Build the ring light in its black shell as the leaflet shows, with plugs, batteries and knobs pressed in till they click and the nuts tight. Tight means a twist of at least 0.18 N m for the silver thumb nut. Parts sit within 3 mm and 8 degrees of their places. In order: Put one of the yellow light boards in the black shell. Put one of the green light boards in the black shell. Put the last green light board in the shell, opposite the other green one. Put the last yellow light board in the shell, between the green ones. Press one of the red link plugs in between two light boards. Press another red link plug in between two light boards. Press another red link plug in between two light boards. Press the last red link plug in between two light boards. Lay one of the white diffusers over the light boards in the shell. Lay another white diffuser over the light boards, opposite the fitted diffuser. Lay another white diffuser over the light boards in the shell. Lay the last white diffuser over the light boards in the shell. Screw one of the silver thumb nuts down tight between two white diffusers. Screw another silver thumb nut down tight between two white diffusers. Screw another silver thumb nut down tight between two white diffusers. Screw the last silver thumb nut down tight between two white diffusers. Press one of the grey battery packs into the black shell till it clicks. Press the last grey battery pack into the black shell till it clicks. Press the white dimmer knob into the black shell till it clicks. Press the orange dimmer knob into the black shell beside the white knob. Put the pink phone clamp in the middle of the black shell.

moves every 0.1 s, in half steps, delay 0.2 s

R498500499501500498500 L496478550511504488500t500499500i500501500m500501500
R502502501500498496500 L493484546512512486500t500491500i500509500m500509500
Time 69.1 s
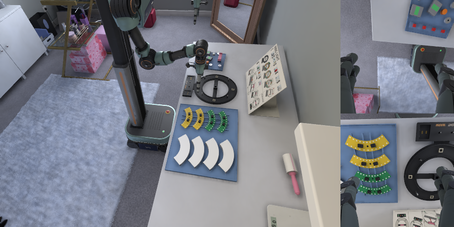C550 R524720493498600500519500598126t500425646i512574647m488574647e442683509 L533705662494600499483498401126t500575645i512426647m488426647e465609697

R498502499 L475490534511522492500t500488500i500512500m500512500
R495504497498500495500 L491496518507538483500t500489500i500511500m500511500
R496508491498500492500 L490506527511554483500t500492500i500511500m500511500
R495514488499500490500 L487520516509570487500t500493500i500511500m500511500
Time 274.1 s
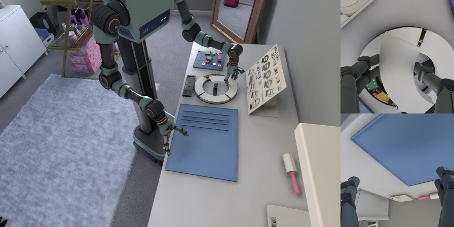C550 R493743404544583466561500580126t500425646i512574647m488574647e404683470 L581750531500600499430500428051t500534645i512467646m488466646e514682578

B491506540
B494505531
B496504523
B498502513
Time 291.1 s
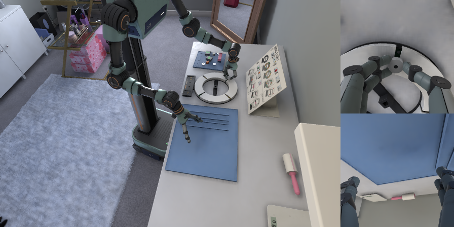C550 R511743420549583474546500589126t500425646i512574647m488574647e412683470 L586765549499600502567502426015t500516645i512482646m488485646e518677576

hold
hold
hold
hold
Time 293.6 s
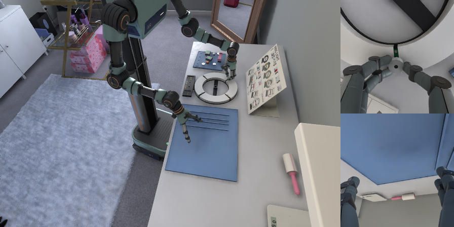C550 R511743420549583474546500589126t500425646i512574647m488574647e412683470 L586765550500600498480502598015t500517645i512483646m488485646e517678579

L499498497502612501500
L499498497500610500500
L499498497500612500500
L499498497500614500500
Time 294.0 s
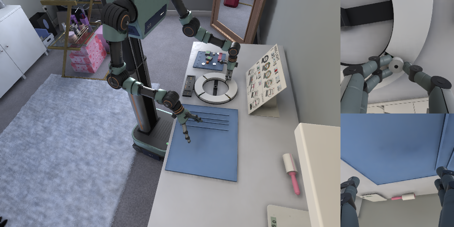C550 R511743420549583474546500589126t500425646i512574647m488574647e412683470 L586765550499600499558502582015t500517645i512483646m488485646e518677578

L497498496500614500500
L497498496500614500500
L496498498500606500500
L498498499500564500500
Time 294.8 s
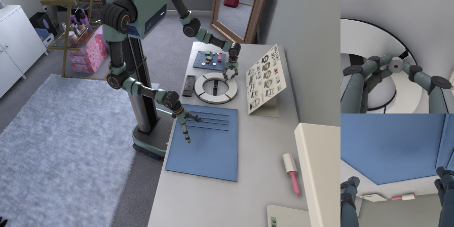C550 R511743420549583474546500589126t500425646i512574647m488574647e412683470 L586765549498600501598502481015t500517645i512483646m488485646e519677577

L498498499500484500500t500497499i500503499m500502499
L497498501501448498500t500501500i500499500m500499500
L499498502499410497500t500502500i500498500m500498500
L497500501498392499500t500503500i500497500m500498500
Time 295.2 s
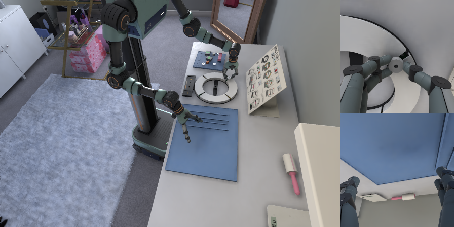C550 R511743420549583474546500589126t500425646i512574647m488574647e412683470 L586765549499600501600501499017t500518645i512482646m488484647e519677577

L497500505500390500500m500498500
L497498505501388498500i500499500
L498496504501388498500i500501500
L496498503500390500500m500498500
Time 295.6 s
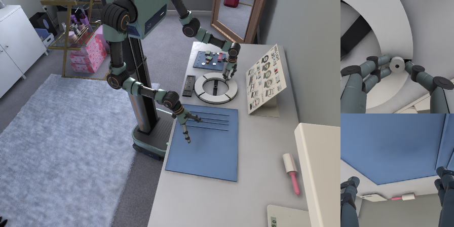C550 R511743420549583474546500589126t500425646i512574647m488574647e412683470 L586766549499600500576501565023t500521645i512479647m488482647e518677577

L495498502500388500500
L496498503501388498500
L497498501501388498500
L498498499500388500500
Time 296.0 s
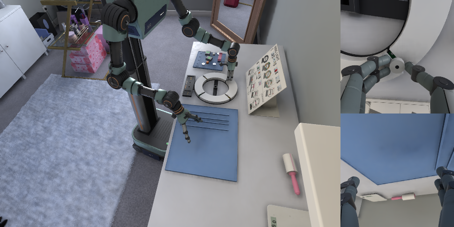C550 R511743420549583474546500589126t500425646i512574647m488574647e412683470 L586765550500600500504500600023t500521645i512480646m488481647e517678578

L498498499500390500500i500499500
L498498499498390499500
L496498500498388499500t500501500
L497498501500388500500
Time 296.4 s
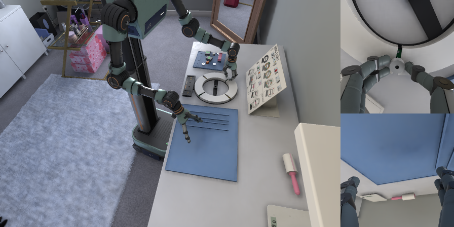C550 R511743420549583474546500589126t500425646i512574647m488574647e412683470 L586765550500600500422500563024t500521645i512480647m488480647e517678578

L498496499500388500500
L499496497498388499500
L498498499498390499500
L500498500500388500500m500499500
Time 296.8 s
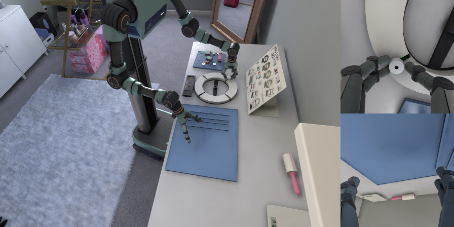C550 R511743420549583474546500589126t500425646i512574647m488574647e412683470 L585765549500600500401500485025t500522645i512480647m488480647e516678578

L499498502500388500500
L500498500500390500500
L498498499500388500500
L500498500500390500500
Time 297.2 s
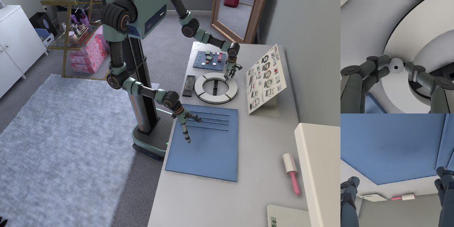C550 R511743420549583474546500589126t500425646i512574647m488574647e412683470 L586765549500600500437500423025t500522645i512480647m488479647e517678578

L499498502500386500500
L499498502500388500500
L499498502500390500500
L499498502501390498500
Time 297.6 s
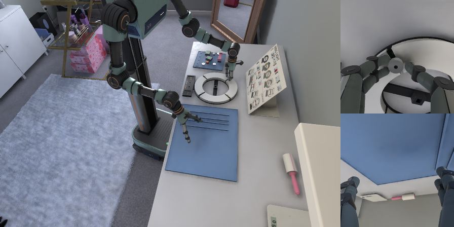C550 R511743420549583474546500589126t500425646i512574647m488574647e412683470 L586765549500600500525500403025t500522645i512480647m488479647e517678577

L499498502501396498500
L497498501500436500500
L499498502500476500500
hold
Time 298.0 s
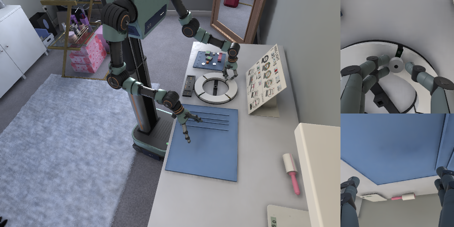C550 R511743420549583474546500589126t500425646i512574647m488574647e412683470 L586765549500600500580500440025t500522645i512480647m488479647e517678578

hold
Lt500496500i500504500m500505500
L498498499t500495500i500505500
Lt500495500i500505500m500505500
Lt500501500i500501500
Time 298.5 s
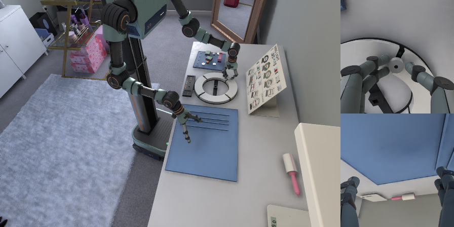C550 R511743420549583474546500589126t500425646i512574647m488574647e412683470 L586765549500600501581500442022t500520645i512481647m488481647e517678577

Lt500496498i500504498m500504498
Lt500490496i500507497m500508497
L498498499498504499500t500486494i500510496m500510496
L498498499498522499500t500487495i500509497
L497496501500546500500
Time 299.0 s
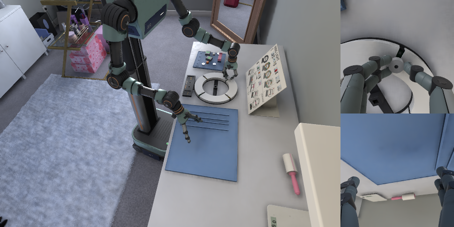C550 R511743420549583474546500589126t500425646i512574647m488574647e412683470 L586765549500600500581500441017t500518645i512483646m488484646e517678578

L497496501500578500500i500510497
L497498501500604500500t500492497i500507498m500505498
L497496501500614500500
L497496501500614500500t500491497i500508497m500506498
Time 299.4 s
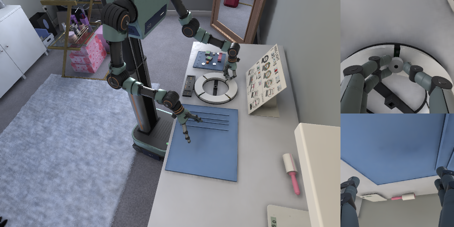C550 R511743420549583474546500589126t500425646i512574647m488574647e412683470 L586765549500600500538500408016t500517645i512483646m488484646e517678578

L497498501500616500500t500490497i500509497m500508498
L497498501500620500500t500491497m500507498
L499498502500616500500t500489496m500508497
L500498500500614500500t500488496i500510497
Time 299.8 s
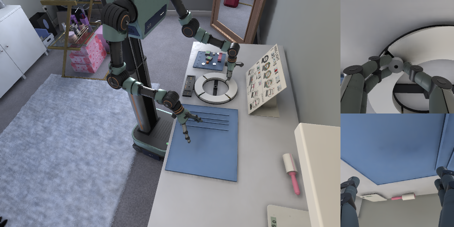C550 R511743420549583474546500589126t500425646i512574647m488574647e412683470 L585765549500600500454500411017t500517645i512483646m488484646e517678578

L500498500500618500500t500489496i500509497
L500498500498618499500t500488495i500510496
L500498500498618499500
L500498500500618500500
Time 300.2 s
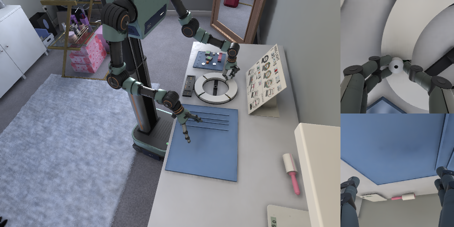C550 R511743420549583474546500589126t500425646i512574647m488574647e412683470 L585765550500600500403500476016t500517645i512483646m488485646e517678578

L500496500500616500500i500510497
L498496499500616500500
L498498499500616500500
L498498499500616500500
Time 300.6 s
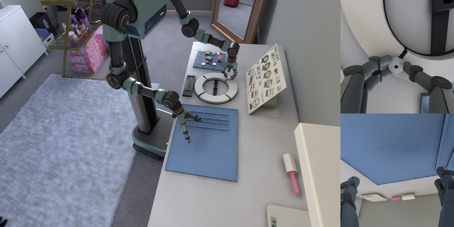C550 R511743420549583474546500589126t500425646i512574647m488574647e412683470 L586765550500600500420500559016t500517645i512483646m488485646e517678578

L498498499500616500500
L498498499500616500500
L498498499500618500500
L498498499500618500500
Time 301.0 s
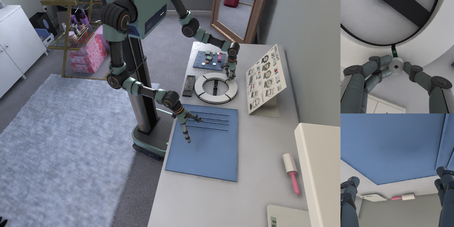C550 R511743420549583474546500589126t500425646i512574647m488574647e412683470 L586765550500600500493500600016t500517645i512483646m488485646e517678578

L498498499500618500500
L498498499500616500500
L498498499500616500500
L496498498500618500500
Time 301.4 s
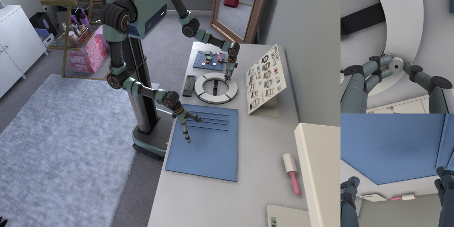C550 R511743420549583474546500589126t500425646i512574647m488574647e412683470 L586765550500600500572500570016t500517645i512483646m488485646e517678578

L496498498500618500500
L498498499500608500500
L497498501501568498500
Lt500490496i500509497m500506498
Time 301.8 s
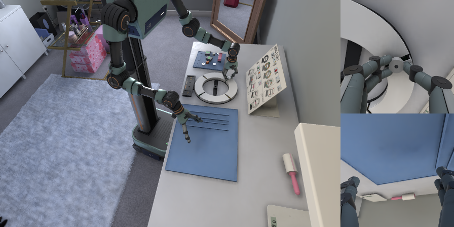C550 R511743420549583474546500589126t500425646i512574647m488574647e412683470 L586766549500600500600500502016t500517645i512483646m488485646e517678578

L497498501500504500500t500492497i500508498m500505499
Li500507498m500504499
hold
Lt500494498i500505498m500503499
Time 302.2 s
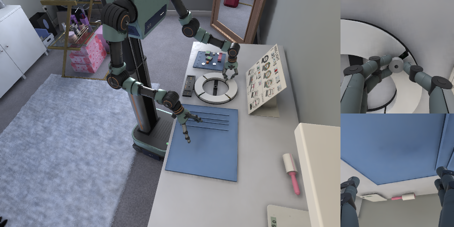C550 R511743420549583474546500589126t500425646i512574647m488574647e412683470 L586765549500600500598500481017t500518645i512483646m488485646e517678578

L497498501500494500500t500498499i500502499m500501499
L497498501500484500500t500501500i500499500m500499500
L497498501500448500500t500502500i500498500m500498500
L499498502500410500500t500502500i500497500m500498500
L498498504500392500500
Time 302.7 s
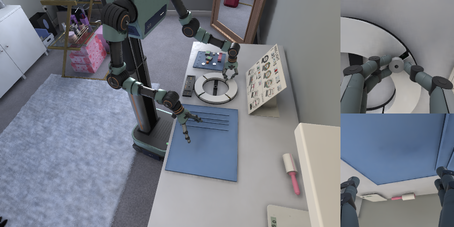C550 R511743420549583474546500589126t500425646i512574647m488574647e412683470 L586765549500600500599500487019t500519645i512483646m488484646e517678578

L499498502498390499500
L499498502500390500500m500498500
L498498504500388500500m500498500
L497498501500388500500
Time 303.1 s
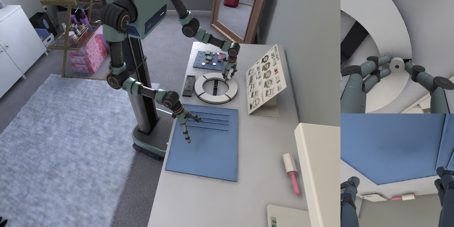C550 R511743420549583474546500589126t500425646i512574647m488574647e412683470 L586766550500600499577500564023t500521645i512480646m488482646e517678578

L497498501500390500500
L497496501500388500500m500499500
L497498501500386500500
L497498501500388500500
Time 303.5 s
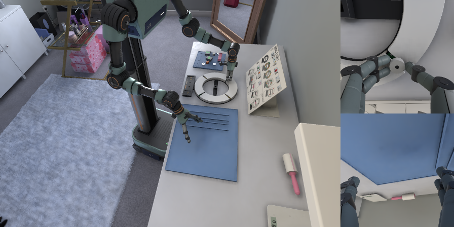C550 R511743420549583474546500589126t500425646i512574647m488574647e412683470 L586766550500600500515500599024t500521645i512480646m488480646e517678578

L498498499500388500500
L498498499500388500500
L498498499500390500500
L497498501500390500500
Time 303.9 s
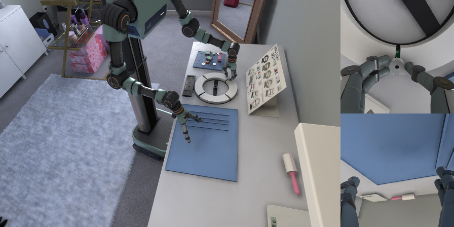C550 R511743420549583474546500589126t500425646i512574647m488574647e412683470 L586766550500600500429500570024t500521645i512480646m488480646e517678578

L497498501500386500500
L498498499498386499500
L498498499498390499500
L497498501500388500500
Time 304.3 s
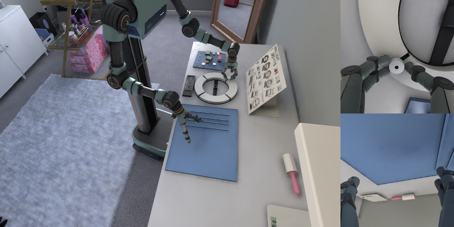C550 R511743420549583474546500589126t500425646i512574647m488574647e412683470 L585765550500600500400500495024t500521645i512480646m488480646e517678578

L500498500500390500500
L501498498500390500500
L500498500500390500500
L499498502500390500500
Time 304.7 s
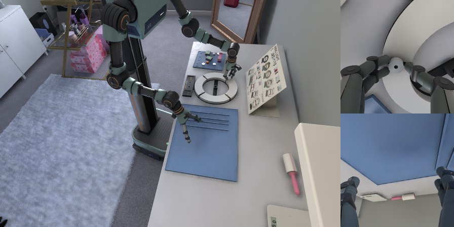C550 R511743420549583474546500589126t500425646i512574647m488574647e412683470 L586766549500600500437500423024t500521645i512480646m488480646e517678578

L499498502500388500500
L499498502500390500500
L500498500500386500500
L500498500500388500500
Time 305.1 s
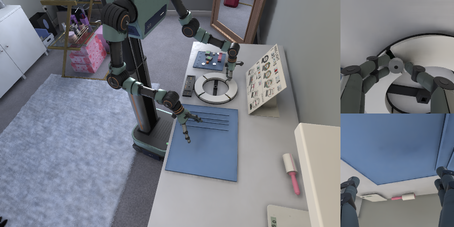C550 R511743420549583474546500589126t500425646i512574647m488574647e412683470 L586765549500600500514500401024t500521645i512480646m488480646e517678578

L497498501500398500500
L497498501500434500500
L497498501500478500500
hold
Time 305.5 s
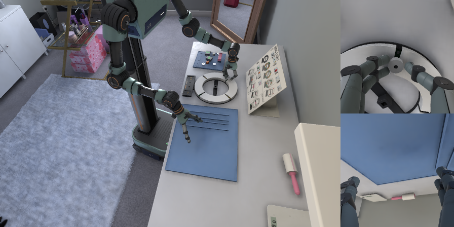C550 R511743420549583474546500589126t500425646i512574647m488574647e412683470 L586765549500600500579500439024t500521645i512480646m488480646e517678578

hold
Lt500496500i500504500m500505500
hold
L499498502t500496500i500504500
Lt500501500i500505500m500505500
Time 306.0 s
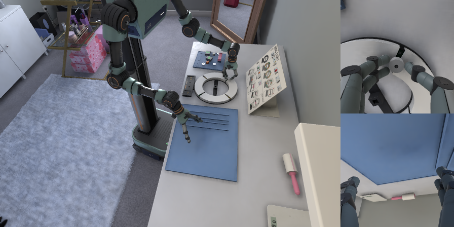C550 R511743420549583474546500589126t500425646i512574647m488574647e412683470 L586765549500600500581500442023t500520645i512480646m488480646e517678578

L499498502500512500500t500498499i500502499m500502499
L499498502500532500500t500492497i500505498m500505498
L500498500500562500500t500487495i500507497m500507497
L498498499500592500500t500490497i500506498m500505498
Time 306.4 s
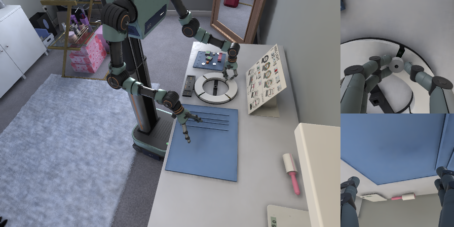C550 R511743420549583474546500589126t500425646i512574647m488574647e412683470 L586765549500600500577500437018t500519645i512483647m488484647e517678578

L497498501500612500500m500506498
L497498501498618499500
L497498501498616499500t500491497i500507498m500507498
L497498501501618498500t500490496i500508497m500508497
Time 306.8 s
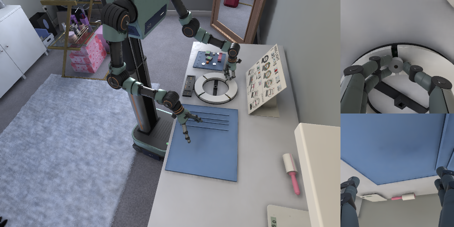C550 R511743420549583474546500589126t500425646i512574647m488574647e412683470 L586766549500600500519500402016t500517645i512483646m488484646e517678578

L497498501501618498500t500488496i500509497m500509497
L500498500500616500500
L500498500500618500500
L500498500500620500500
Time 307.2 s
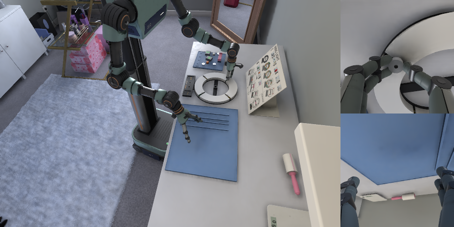C550 R511743420549583474546500589126t500425646i512574647m488574647e412683470 L585766549500600500438500422015t500517645i512484646m488484646e517678578

L500498500500618500500
L500498500500618500500
L500498500500616500500
L500498500500616500500
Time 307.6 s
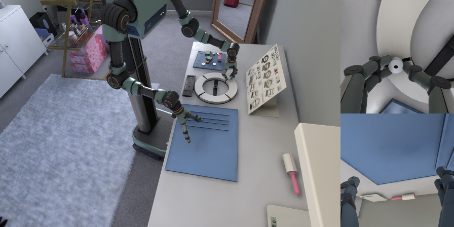C550 R511743420549583474546500589126t500425646i512574647m488574647e412683470 L585766550500600500401500487015t500517645i512484646m488484646e517678578

L499498497500618500500
L499498497500616500500
L499498497499618502500
L499498497499616502500
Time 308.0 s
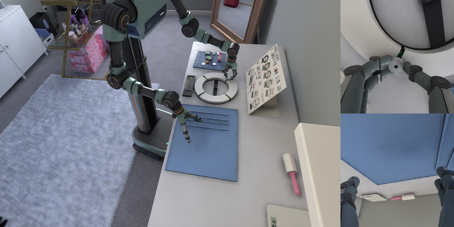C550 R511743420549583474546500589126t500425646i512574647m488574647e412683470 L586766550500600501434500575015t500517645i512484646m488485646e517678578

L499498497500616500500
L496498498500618500500
L496498498500616500500
L496498498500614500500
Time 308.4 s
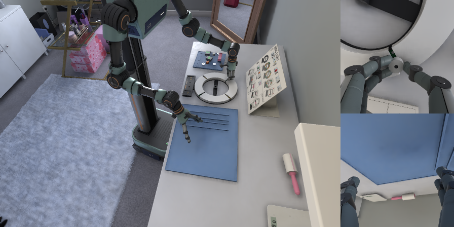C550 R511743420549583474546500589126t500425646i512574647m488574647e412683470 L586766550500600500515500599015t500517645i512484646m488485646e517678578

L496498498500616500500
L496498498499618502500
L496498498499618502500
L496498498500618500500
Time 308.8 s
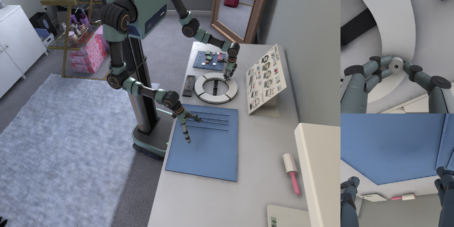C550 R511743420549583474546500589126t500425646i512574647m488574647e412683470 L586766550501600500578499562015t500517645i512484646m488485646e517678578

L496498498500592500500
L497498501500544500500
L497498501
hold
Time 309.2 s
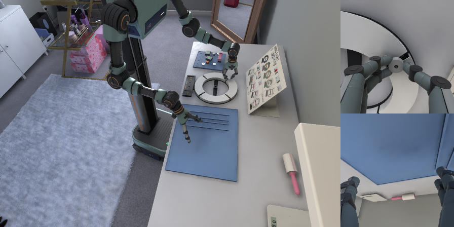C550 R511743420549583474546500589126t500425646i512574647m488574647e412683470 L586766549500600500599500483015t500517645i512484646m488485646e518678578

hold
L497498501500496500500t500494498i500504499m500504499
L497498501500484500500t500499500i500501500m500501500
L497498501500448500500t500502500i500498500m500499500
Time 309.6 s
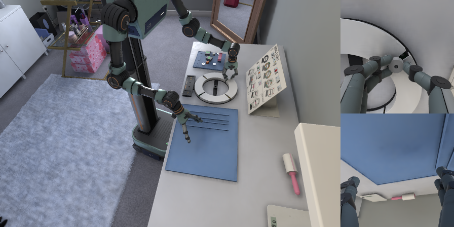C550 R511743420549583474546500589126t500425646i512574647m488574647e412683470 L586766549500600500599500483016t500517645i512484646m488485646e517678578

L497498501500410500500t500503500i500497500m500497500
L497498501500392500500i500497500m500497500
L499498502500392500500m500497500
L498498504500390500500t500501500
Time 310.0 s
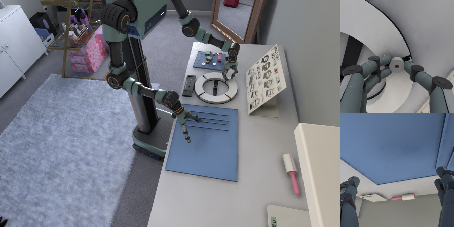C550 R511743420549583474546500589126t500425646i512574647m488574647e412683470 L586766549500600500596500530021t500520646i512482646m488483646e517678578

L498498504500390500500
L496498503500386500500
L497498501500390500500m500499500
L497498501500390500500
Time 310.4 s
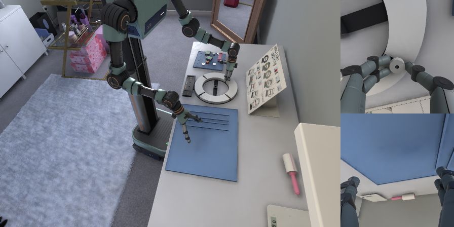C550 R511743420549583474546500589126t500425646i512574647m488574647e412683470 L586766550500600500534500594024t500522646i512480647m488481646e517678578

L498498499500388500500
L497498501500388500500i500499500
L497498501500388500500
L497498501500390500500
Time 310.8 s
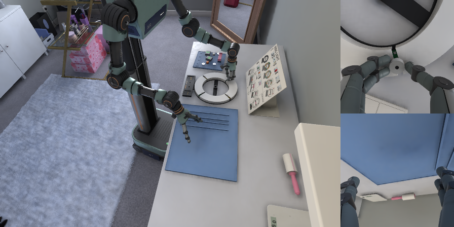C550 R511743420549583474546500589126t500425646i512574647m488574647e412683470 L586766550500600500453500588024t500522646i512480647m488480647e517678578

L498498499500388500500
L498498499501386498500
L498498499501388498500
L498498499498390499500
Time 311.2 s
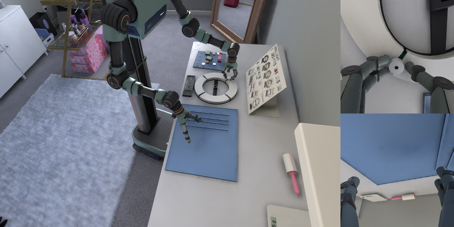C550 R511743420549583474546500589126t500425646i512574647m488574647e412683470 L585766550500600500406500535025t500522646i512479647m488480647e517678578

L500498500498390499500
L499498502500390500500
L500498500500390500500
L498498499500388500500
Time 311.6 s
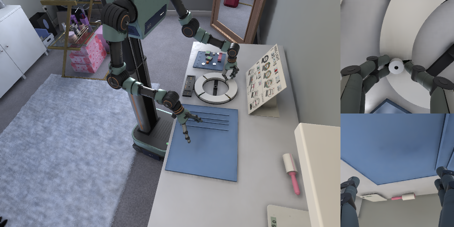C550 R511743420549583474546500589126t500425646i512574647m488574647e412683470 L586766549500600500411500455025t500522646i512479647m488480647e517678578

L498498499500388500500
L500498500500388500500
L500498500500390500500
L499498502501388498500
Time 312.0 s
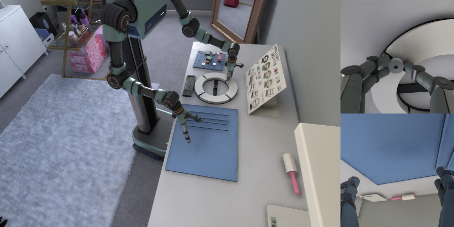C550 R511743420549583474546500589126t500425646i512574647m488574647e412683470 L586766549500600500483500402025t500522646i512479647m488480647e517678577

L499498502501392498500
L499498502498390499500
L499498502498396499500
L499498502500436500500
